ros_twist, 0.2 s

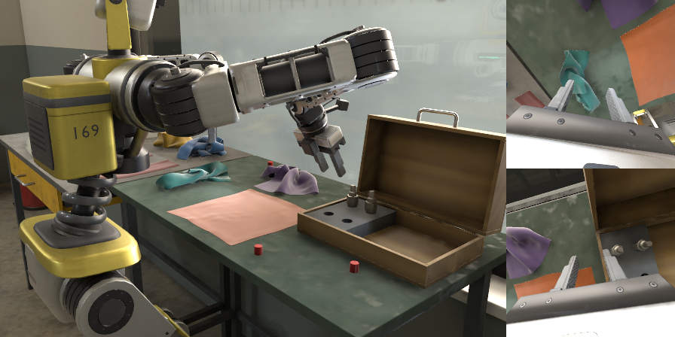R 492 -139 881, 49 -1 -87, -1 -100 0, 45. L 414 257 907, 0 1 -100, -61 -79 0, 60. Base. Camera -343 -896 1207, 59 76 -28, 78 -62 -1

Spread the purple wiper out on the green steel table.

right_twist: {linear: {x: 0.034, y: 0.115, z: 0.003}, angular: {x: 0.03, y: 0.22, z: -0.01}}
right_gripper: {position: 0.048}
left_twist: {linear: {x: 0.054, y: -0.067, z: -0.021}, angular: {x: -0.02, y: 0.01, z: -0.62}}
left_gripper: {position: 0.063}
cmd_vel: {linear: {x: 0.000, y: 0.000}, angular: {z: 0.00}}
